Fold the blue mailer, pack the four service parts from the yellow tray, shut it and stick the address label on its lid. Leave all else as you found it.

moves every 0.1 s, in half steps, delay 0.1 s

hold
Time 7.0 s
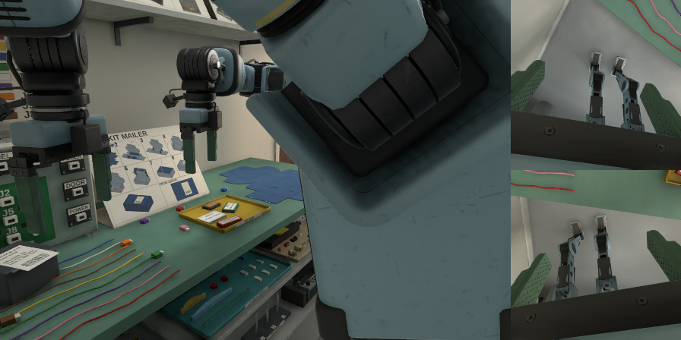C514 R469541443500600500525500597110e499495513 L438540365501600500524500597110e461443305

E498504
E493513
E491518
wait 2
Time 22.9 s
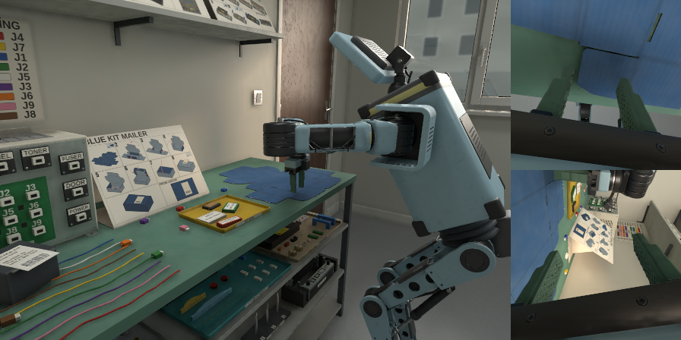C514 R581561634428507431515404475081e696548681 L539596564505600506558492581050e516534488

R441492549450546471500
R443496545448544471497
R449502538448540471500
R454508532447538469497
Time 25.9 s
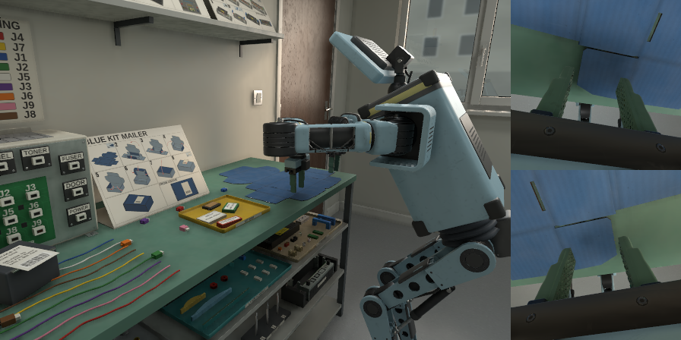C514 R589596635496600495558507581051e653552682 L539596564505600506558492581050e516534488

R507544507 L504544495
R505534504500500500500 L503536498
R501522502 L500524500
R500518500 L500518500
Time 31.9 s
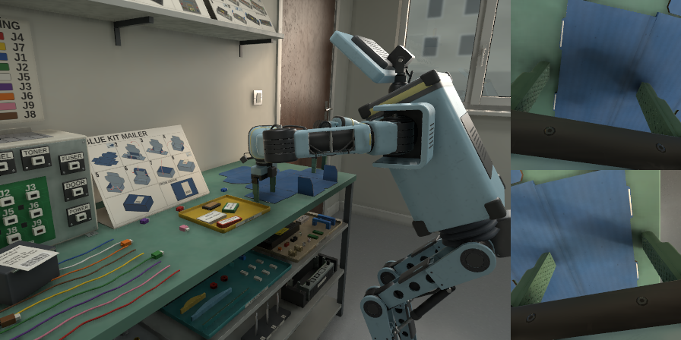C514 R577603664496600495558506581101e654553682 L508603567503600505558494581101e516538489

R486502480e490496500 L517500520e498496511
R490492485 L509492513
R493482490 L505480507
R493472490 L507470510
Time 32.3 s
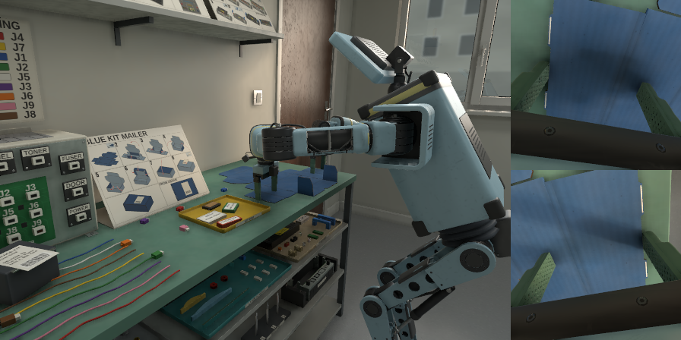C514 R575602662497600496559505581101e652553682 L510603569503600504558494581101e516538492

R491466487 L511466512
R487464482 L514464517
R483464475 L516464523
R480466472495500503488 L520466528505502497488
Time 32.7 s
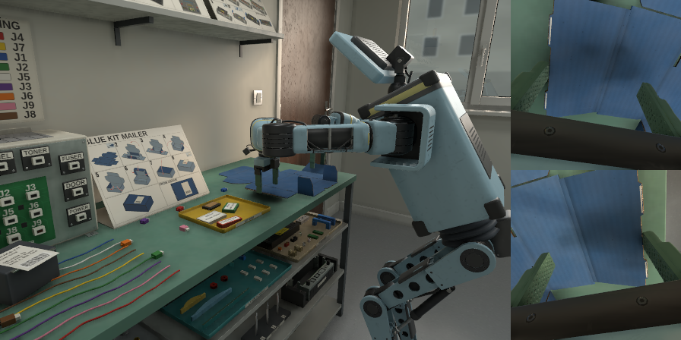C514 R574595660497600496559505581102e650550682 L511595571503600504558495582102e516535492

R478470469490500507500 L522470531510502493500
R475476464482498513477 L525478536518502487480
R472488464477498516500 L525488536523500481500
R471504462472498520480 L526502538527502479480
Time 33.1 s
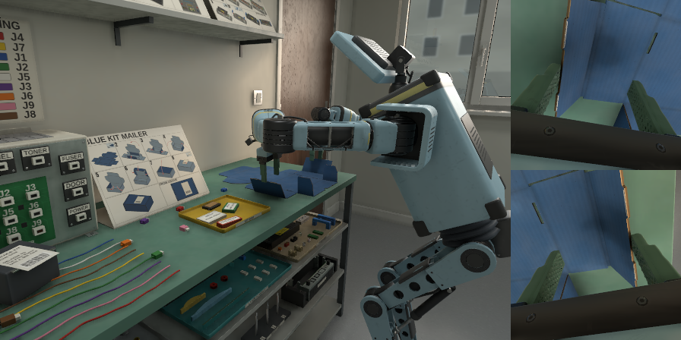C514 R570585655491599489558514580076e647548682 L515586576508599512557485581076e515533494

R472516464469500519500 L525516536527502479500e501522484
R474532467471500518481 L525530536527500479481
R475544468474500516500 L522542531523500481500
R478550472479500515500 L520546528520500483500
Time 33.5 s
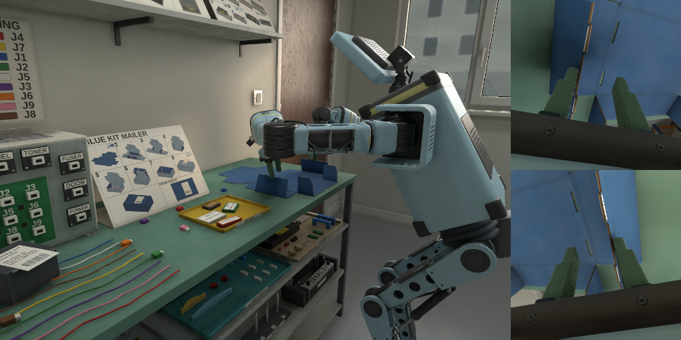C514 R566586648481594473556533576042e648551681 L519587583519594527555467577042e516535492

R479536473486500512500 L520532528515500490500
R486536476e495516493 L518538522
R490540482 L514542517
R493540490 L508540511
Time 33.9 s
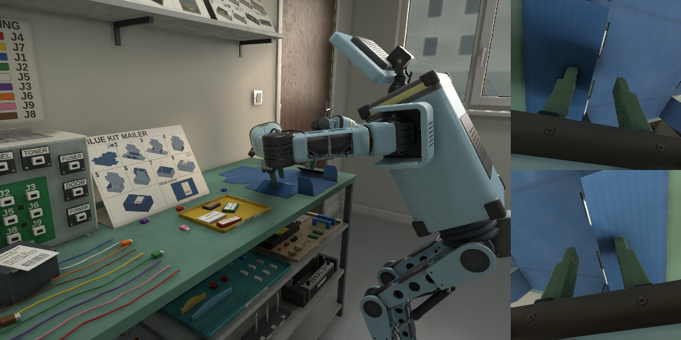C514 R562595643475591466553542573042e649558680 L523596588525591534553457574042e516542493

R497526495 L503524505500500500497
R500504500 L500504500
R505470507505500497500 L497468495495500503500
R510436515510500493500 L491434487490500507500e496454501
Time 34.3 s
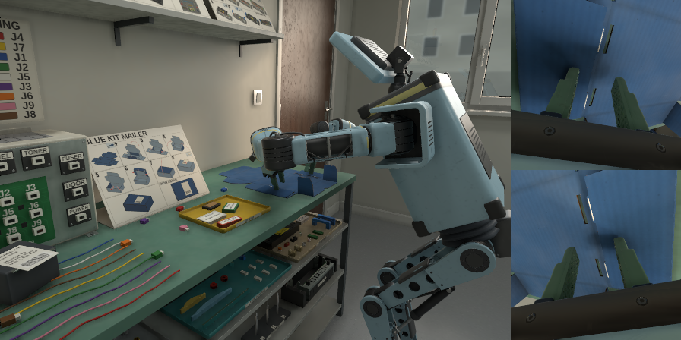C514 R561598642476591466553542574042e649560679 L524599589525591534553458574038e516544494

R518412526516500489500 L480412475484500511500
R515412538522500482503 L468414471477500516505
R474450557520500483500 L437450505479500515500
R430490574517500486506 L406490544482500513504
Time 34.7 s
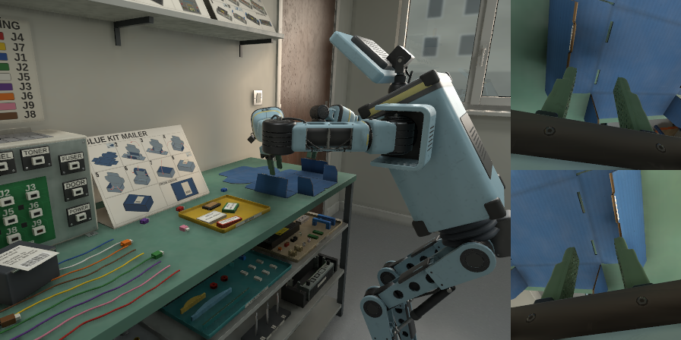C514 R563581649484597479557526578045e645549681 L518581584515596522556474578044e515533495

R416530579517498486500 L399530559482500513500e508496602
R424554573518498487500 L409552552482500513500e514506600
R456562548516500491500 L440560530488500511500e512516570
R483556524511500495500 L470558509491500509500
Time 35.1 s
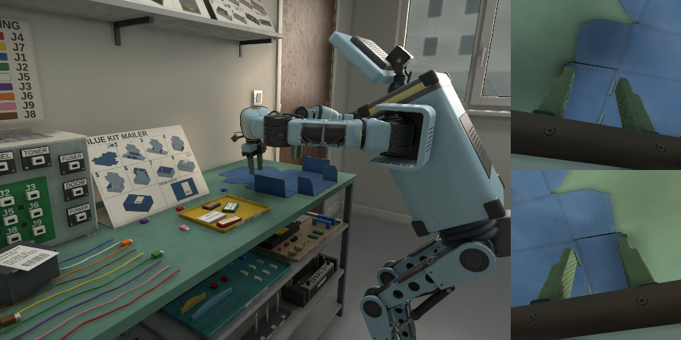C514 R547588665494599490558511581048e628545673 L498588595508599509558488581048e517532516

R495532511506500498500 L488534501
R500514503503500500503 L497514500500500503503
hold
hold
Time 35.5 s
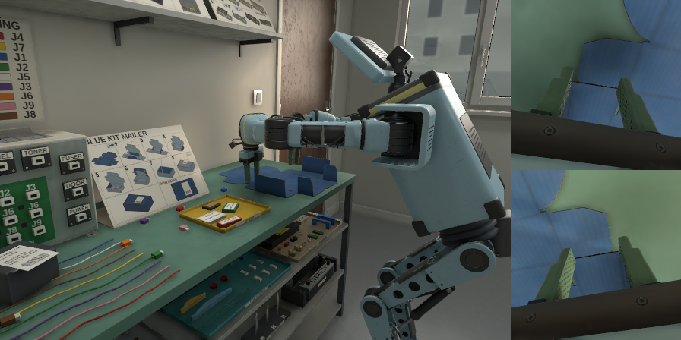C514 R546594667496600494558507581051e625547671 L495594596505600506558492581051e518535520

hold
hold
R500524503 L500524500
R500548503 L500548497
R498548501e500514497 L500548497
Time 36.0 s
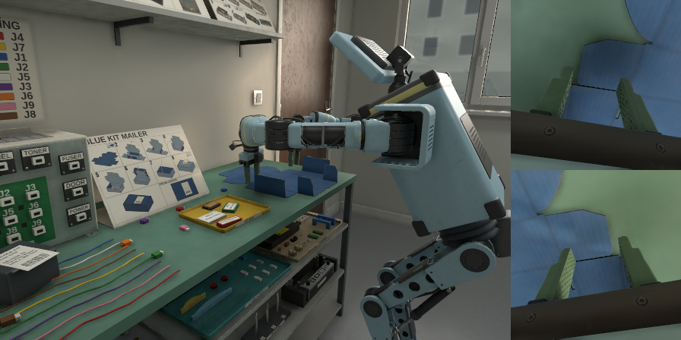C514 R546597667496600494558507581051e625548671 L496598596505600506558492581051e518536520

R499530498 L500530500
R502518499 L501518502
R500514500 L501514502
R494516492499500498500 L507512510
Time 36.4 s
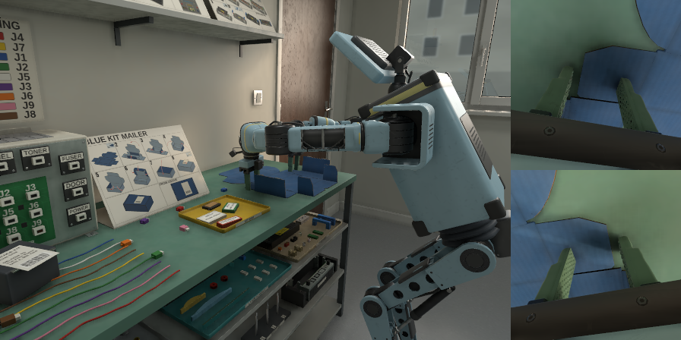C514 R545602667495600495558507581051e625551670 L495604595504600506558492581051e518540521

R489514484 L513510518
R486506480 L514504520
R489498481 L512496516503500498497
R495488489 L507484510
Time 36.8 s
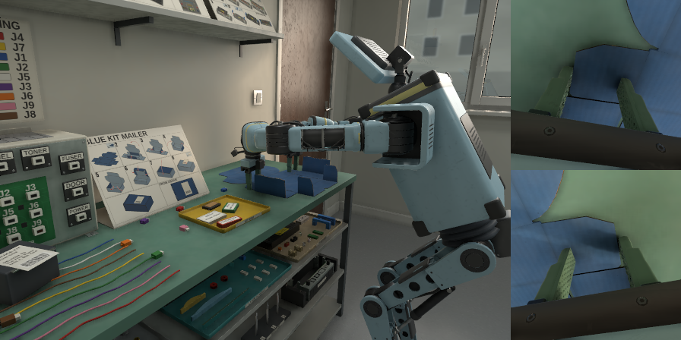C514 R544603665497600496559505581052e623551669 L497604597504600505558494581052e519540523

R492476489 L507474510503500498500
R490468485 L512468514
R487466482 L513466518e501478509
R483466475497498502497 L516466523
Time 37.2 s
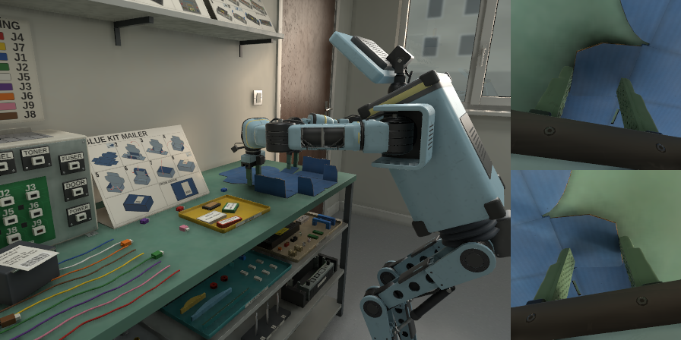C514 R543598665497600496559505581053e622549669 L497598598504600505557494582051e519538523

R479468471495498503500 L521468527505500497489
R477474467487500509488 L523474530513502491500
R476482466477500516500 L527484535523502484500
R469498456472498520500 L530496540525502480500
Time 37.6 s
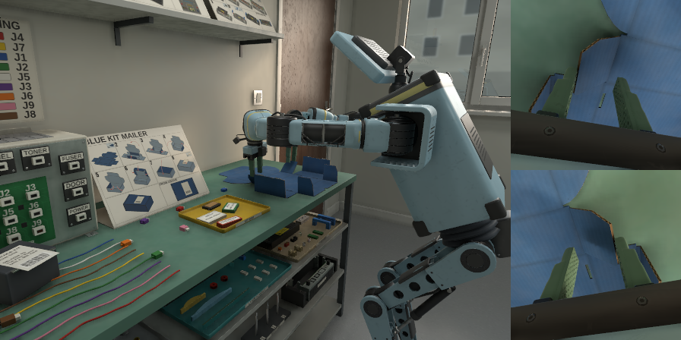C514 R541588661492599490559513580043e621545669 L500589602507599512557486581043e519534523

R465510451472498520500 L535506546525502480500
R461522444471498518500 L538518551524500478500
R460536447473498517500 L538532551524500478500
R464554452476498512500e499540488 L536548548519502482500
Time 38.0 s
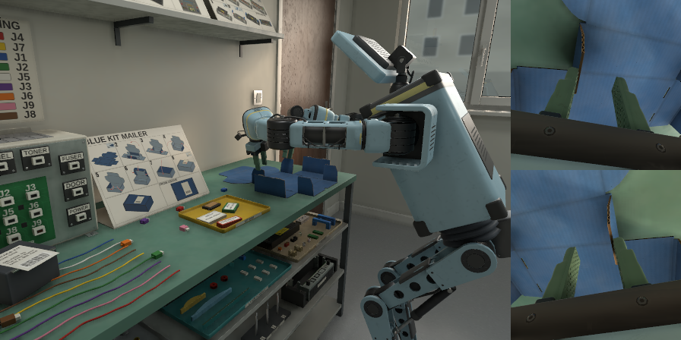C514 R535583652480595475555532577039e621547668 L506584610517595527555468577039e519535523

R470566460483500507500e495538486 L530562540512500486500
R469548463489500508500 L523544540511500492500
R481530469 L522528528506500498500
R488534476 L518534519e508512519
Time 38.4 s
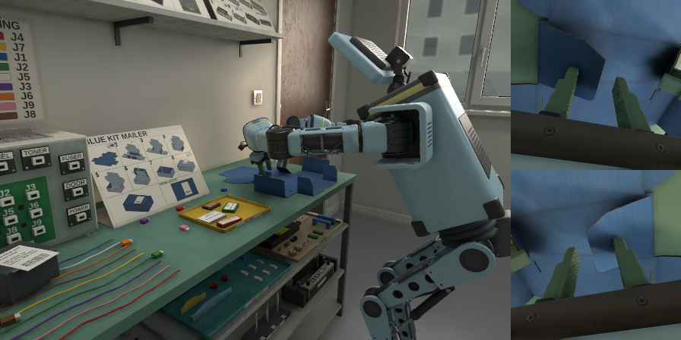C514 R528595643476591466553542574041e618555664 L512595620525591535552458574041e521544527

R491536487 L510536515
R495524493 L503524508
R500510497502500499500 L500504500500500500500
R503482505505500497500 L495476493496500501500
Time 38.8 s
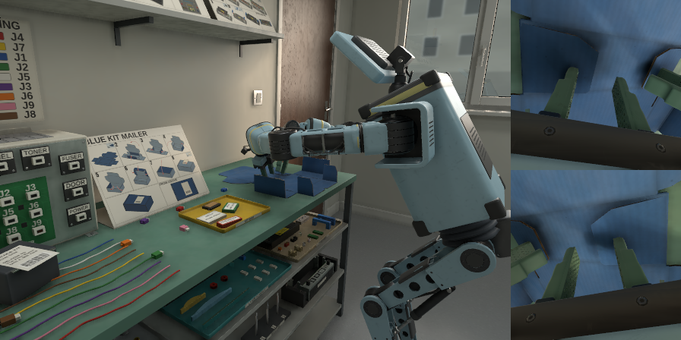C514 R527598642475591466553542574040e617556663 L514599621524591535552458574040e522545529

R510446515507500493500 L487444485489500505500
R521416529515500490500 L477418470485500513500
R533412533521496485500 L475414464480504517509
R547446504520474491500e507458517 L493446483490528517500e504454512
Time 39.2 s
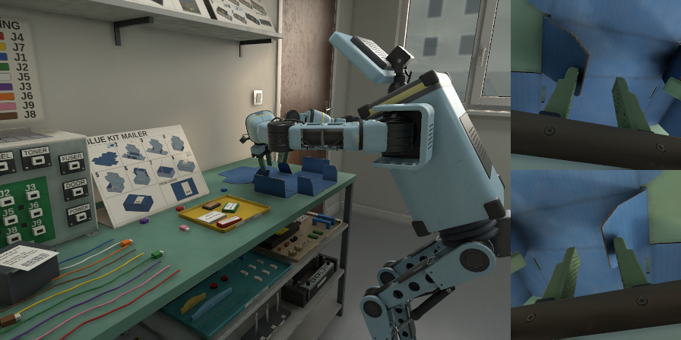C514 R530585646481595475555531577041e617549664 L510586616518595526555468577041e521538529

R557482470518448497503e522484521 L511482509500552514510e508480521
R562500452516438501500e524500520 L519500521505562514500e510498525
R561498447514436502500 L521502522508564514509e510500525
R559498444514436502500 L519502521508562514500
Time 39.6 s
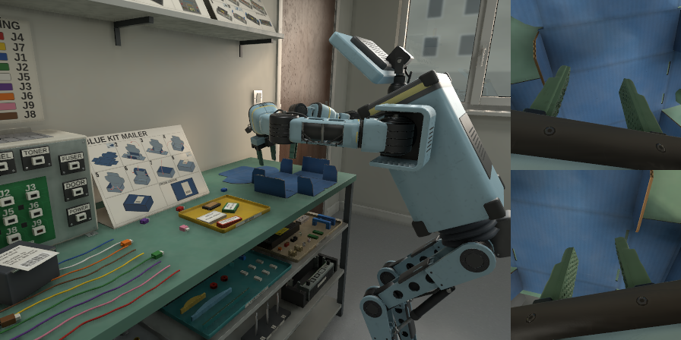C514 R543581639490598484522518596044e620544668 L512581618516597520583476550064e522532532

R557502443514436502500 L521504522508562514509
R553504440513436501500 L519508521508564514500
R551504440513436501503 L517512520508564514509
R547504438514436502500 L513518518509562513500
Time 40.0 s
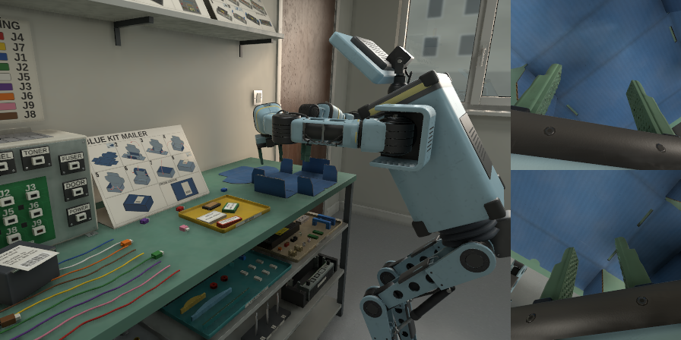C514 R556581627495599491474507596047e623545670 L516582623514597518599485503082e524533537

R548508437516436501500 L513522515509562513509e508508514
R546516436516436501500 L510526510508564514500e507506510
R541522440513440501500 L506528508506560513509
R540534442510454500500 L505530507504542509500
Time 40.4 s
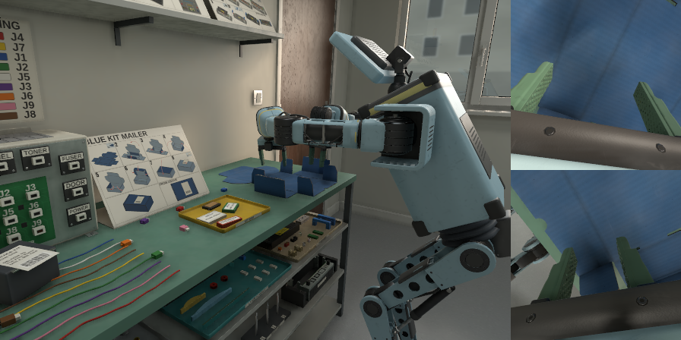C514 R566584613495600501431496573047e620545668 L519587626513598517590496456100e526535541

R536540447506472501503e488518486 L503528505503522505507
R530538459503486500500e493518490 L502528503502510503500
R520532473500496500500e495514493 L501528502
R509518489e499508498 L501536502
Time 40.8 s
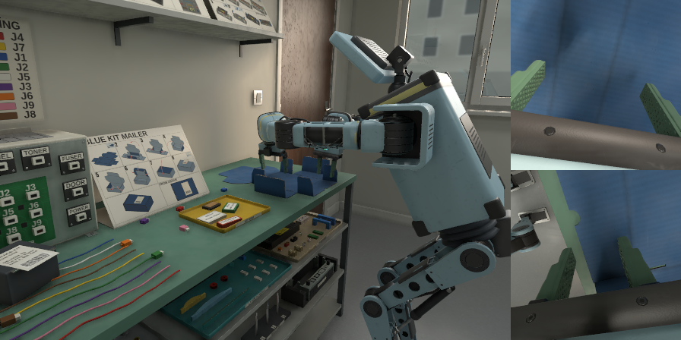C514 R573592603494600505419492558050e618548665 L519594627512598517581500442109e527538542

R502506496e500504500 L501546502
R500500500e502504499 L500542500
Re502504499 L500530500
L500522500
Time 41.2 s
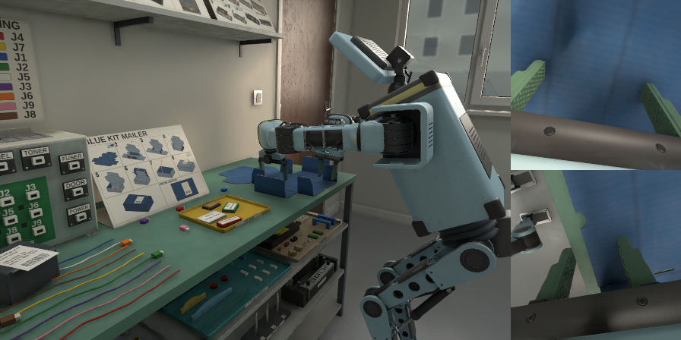C514 R574594602494600504419493558050e617550665 L519602627512598517582500442109e528543543

L500516500
L500518500
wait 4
R497502502
hold
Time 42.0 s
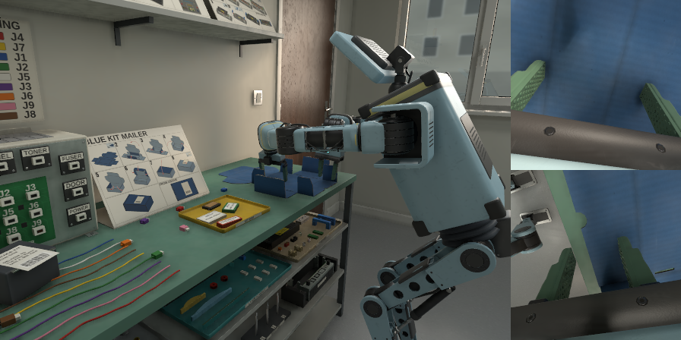C514 R574594602494600504419493558050e618550665 L519603627513598517582500442109e528544543

hold
hold
R500524503 L500526500
R500546503 L502532499
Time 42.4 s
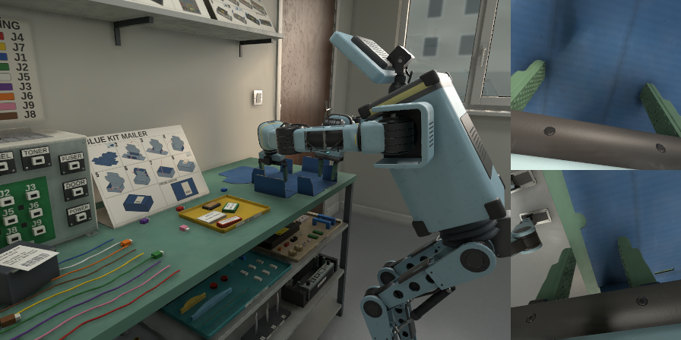C514 R574594602494600504419493558050e618550665 L519603627513598517582500442109e528544543

R500544503
R497530502
R497522502
R497516502
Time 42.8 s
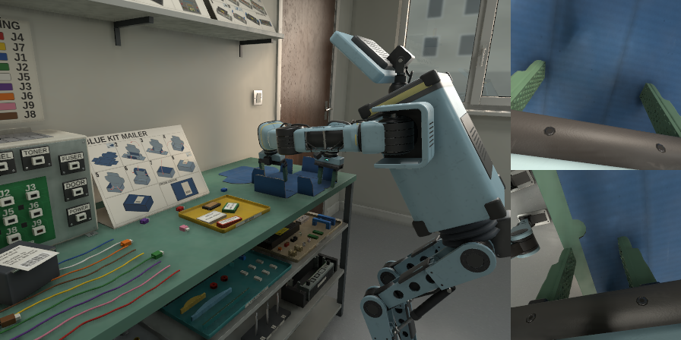C514 R574603603494600504419493558050e619555665 L519603627513598517582500442109e528544543

R489508508
R480504514
R478504518
R482502513 L502534499
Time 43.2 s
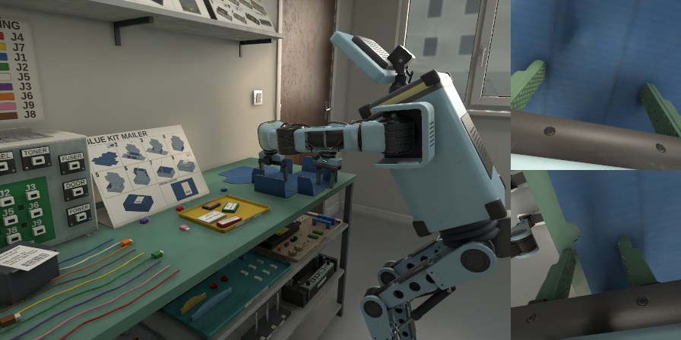C514 R572603604495600504419494558050e619555665 L519603627513598517582500442109e528544543

R489496508
R487488509
R487480509
R485474510
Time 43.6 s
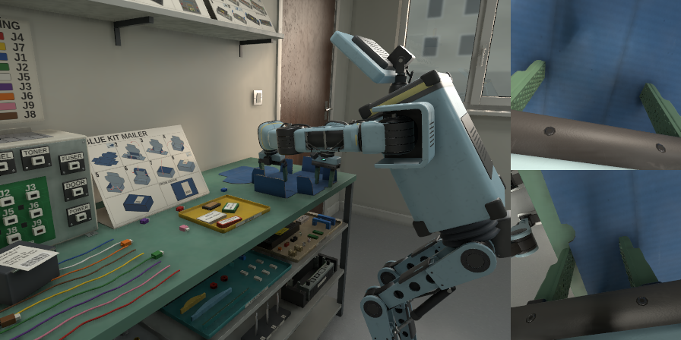C514 R572602604496600503419495558052e619555665 L519603627513598518582500442109e529544543

R480470514
R475466517
R471466521e492468503
R467468523e496472505 L502534499
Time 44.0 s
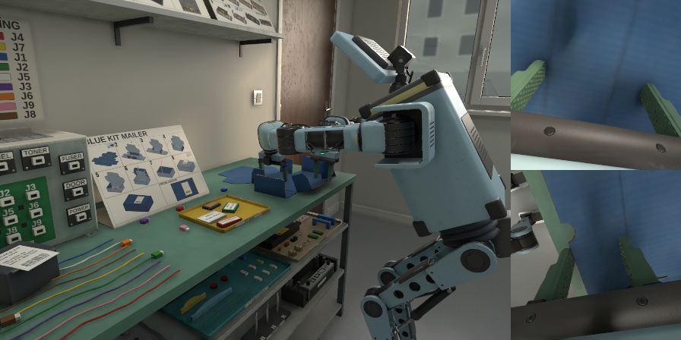C514 R570595605496600503418495558053e618551665 L519603627513598518582500442109e529544543

R462476526502502503507e497480502
R460488530503502505490
R459502532
R459522532503502505484
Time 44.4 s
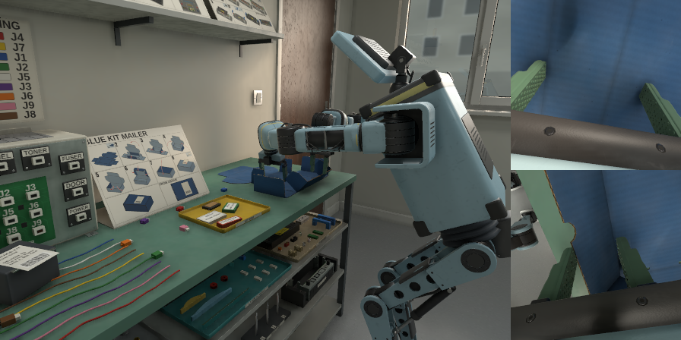C514 R565588609498600502418497557047e616546665 L519603627513598518582500442108e529544543

R470546523501502502500
R478572518499504498486
R490504507500500500500 L492508506499500498500
R484504512503500505506
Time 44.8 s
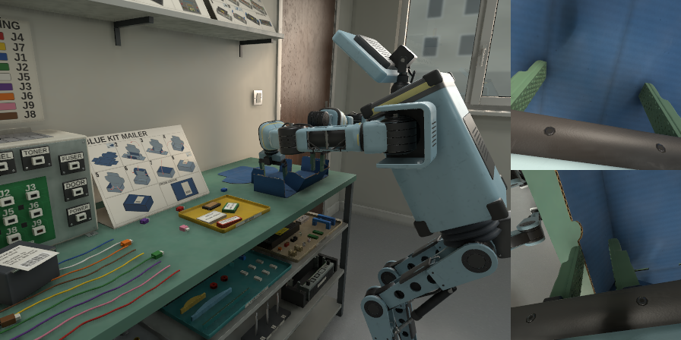C514 R566587608504600497418505556026e616546664 L520603627513598517582499442108e529544544

hold
R502502499503500505500
hold
hold
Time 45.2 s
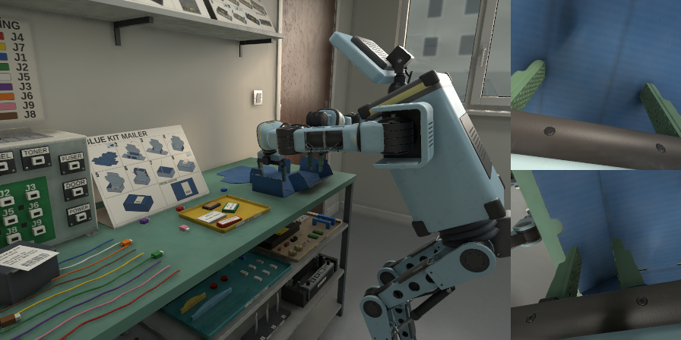C514 R564588610502600499417502556036e616546665 L518603628513598518582500442109e529544544

R510500493507502510511 L500516497
R525502483511504516522 L500522497
R531510478 L500524497
R529520479502500503508
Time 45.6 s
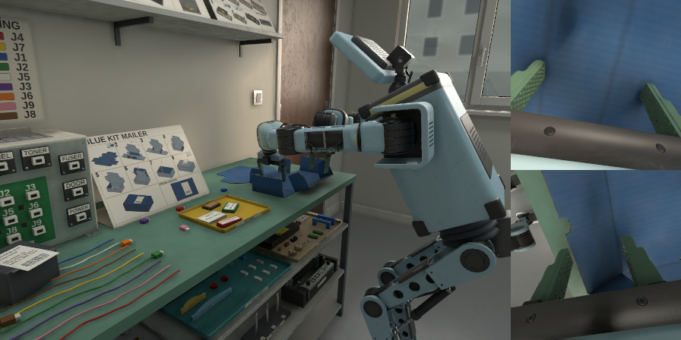C514 R568589607494600505419492558058e617546665 L518603628513598518582500442109e529544544

R516532488500500500500
R500540500
R490538507
R485528510e503506500
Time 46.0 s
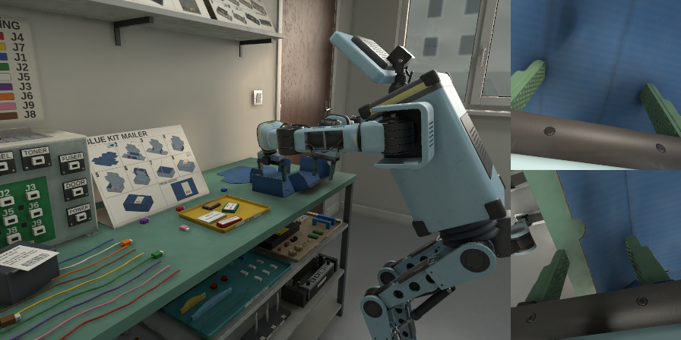C514 R570595605493600505419492558066e618550665 L518603628513598518582500442109e529544544

R484514512
R484502512
R485490510
R487482509500500500494
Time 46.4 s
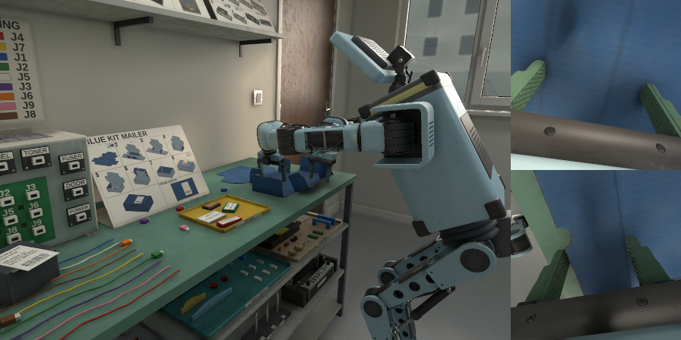C514 R567597607494600505419492558066e618551665 L518603628513598518582500442109e529544544

R489480508
R485482510500500500492
R482484513500500500500
R478486518501502502493
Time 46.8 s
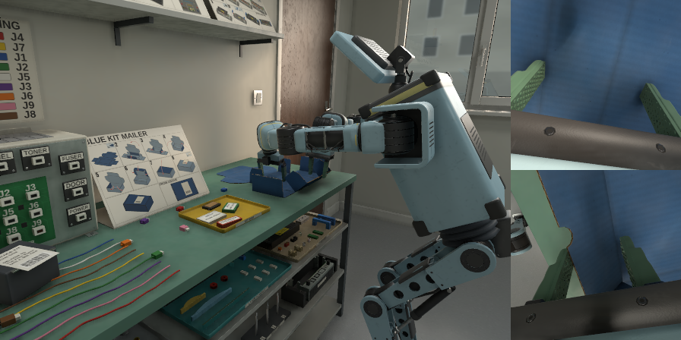C514 R565593609494600504418493557055e617548665 L518603628513598518582500442109e529544544

R478492518
R478500518500500500496
R479506515
R480512514500500500485
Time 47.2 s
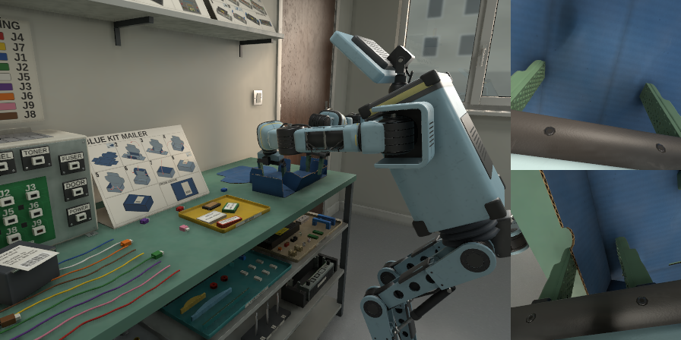C514 R561591611494600504418493557045e617546665 L518603628513598518582500442109e529544544

R491524509497500495500
R501536502493502490490
R501536502
R497516502499500498500
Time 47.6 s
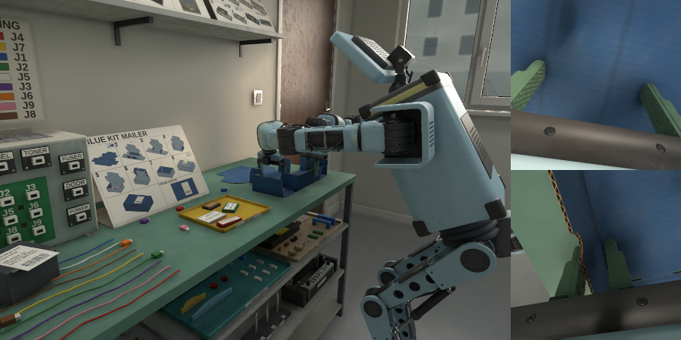C514 R560595612499600501419498558022e617549664 L518603628513598518582500442109e529544544

hold
hold
R497504502500500500486
hold
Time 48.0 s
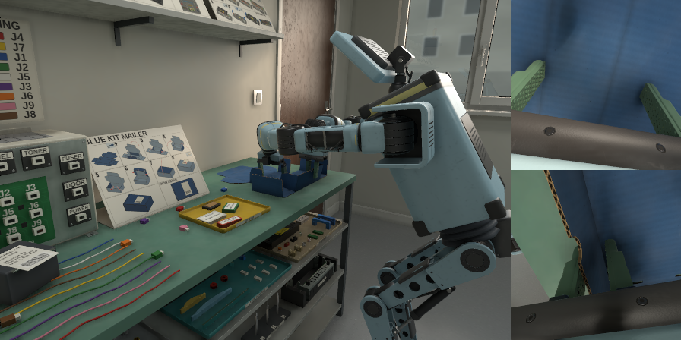C514 R560596612499600501418498558015e617550664 L518603628513598518582500442109e529544544

hold
hold
R498502504499500498493
hold
hold
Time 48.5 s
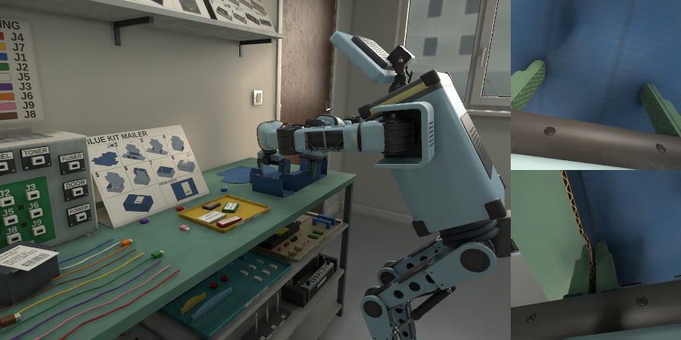C514 R560596612498600501418498558003e617550664 L518603628513598518582500442109e529544544

R500508500
R500512500 L500522497
R502518499 L495508496498500501500
R503522500 L487492492497500502500
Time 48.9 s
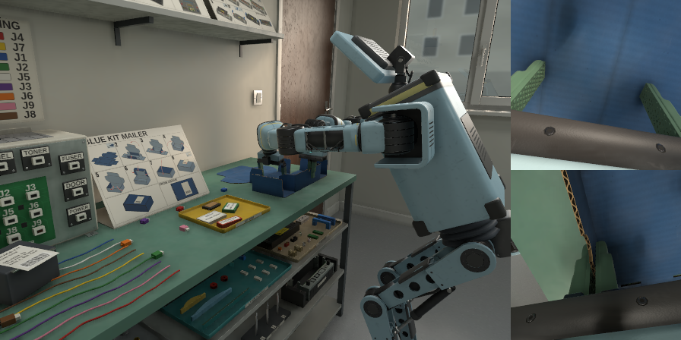C514 R560596612498600501418498558003e617550664 L518603628513598518582500442109e529544544

L469472473492500506500
L456458455487500509500
L446470440484500512500
L442486435482500513500e483474468
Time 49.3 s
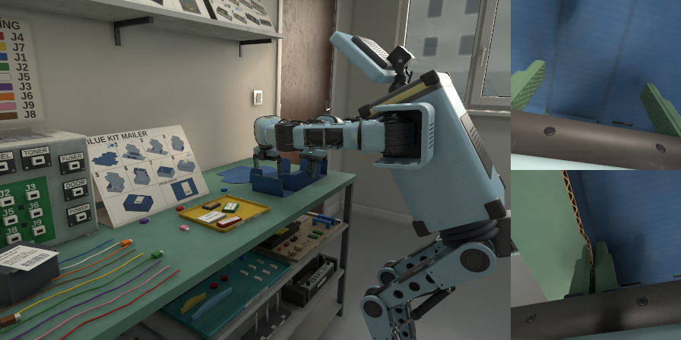C514 R560596612498600501418498558003e617550664 L511597620508599511582500442109e527540541

L444496437485500510500e482478471
L456498451489500508500
L475502471
hold
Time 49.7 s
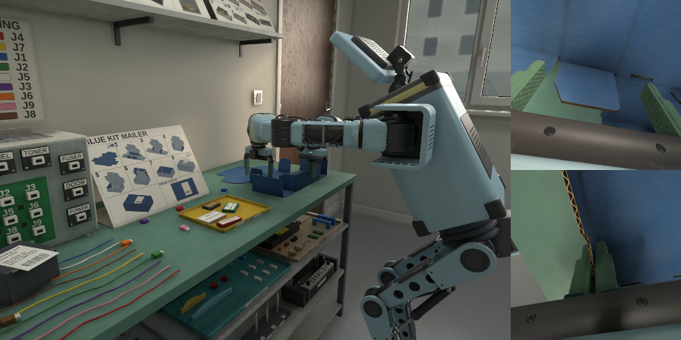C514 R560596612498600501418498558003e617550664 L501596608500600501582500442109e523536535

L498502501498500501500
hold
L498500501
L504500495
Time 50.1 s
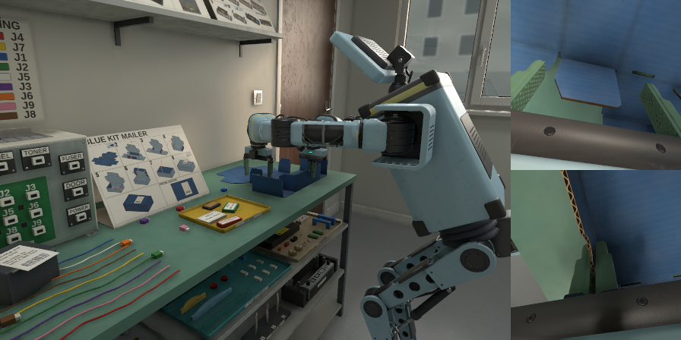C514 R560596612498600501418498558003e617550664 L501596607500600500582500442109e523536534

L510498490
L515498490
L515498490
L513494491
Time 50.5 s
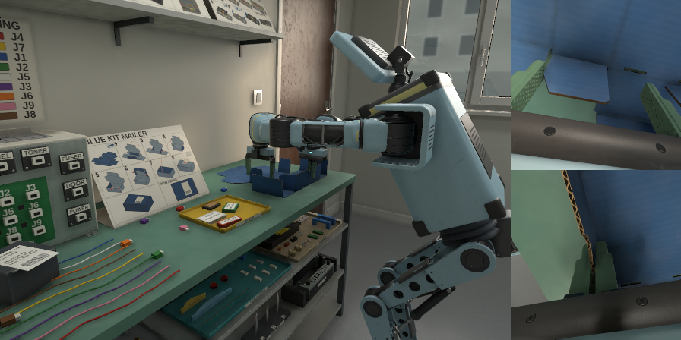C514 R560596612498600501418498558003e617550664 L503595605499600500582501442110e522536532

L518488490
L522480487
L525476483
L529478479
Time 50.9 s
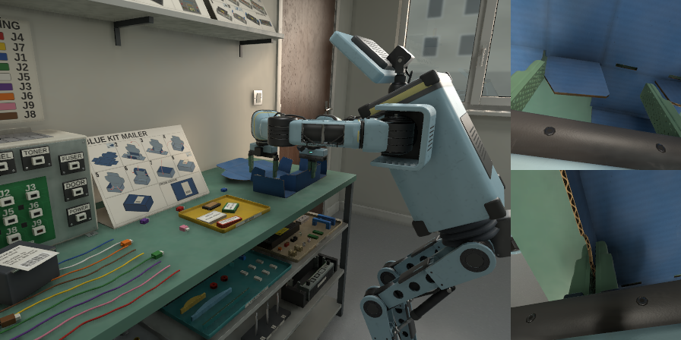C514 R560596612499600500417499556003e617550664 L507590602498600501582502443110e520533527

L533480477
L538484474
L539490472e493488480
L538498474
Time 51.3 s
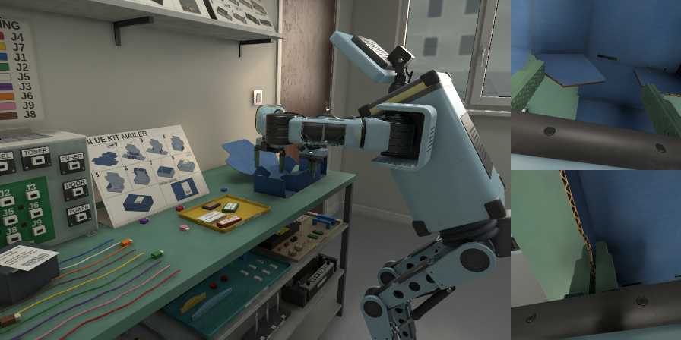C514 R560596612499600500417499556003e617550664 L513585598498600501582503443110e518531522

L534504476497500495494
L528512480
L520518486495502493483
L515522490
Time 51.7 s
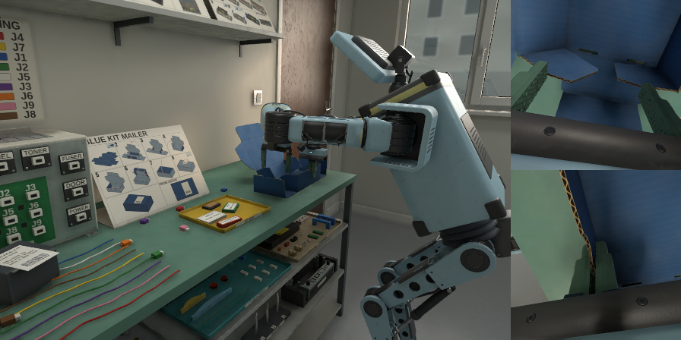C514 R560596612498600500417499556003e617550664 L519584594497600502582503443098e517530517

L510526490495500493485
R497522502 L507532493494500492500
L503534493493500490500
hold
